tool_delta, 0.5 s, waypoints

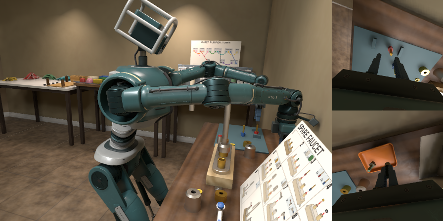R 443 357 781, 1 100 -1, -29 -1 -96, 7. L 519 351 1213, 1 100 1, -21 1 -98, 36. Base. Camera 458, 1 26 97, 100 -3 0

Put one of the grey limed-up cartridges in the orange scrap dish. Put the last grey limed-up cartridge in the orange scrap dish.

R500500514500500500493 L502508512 B500500500
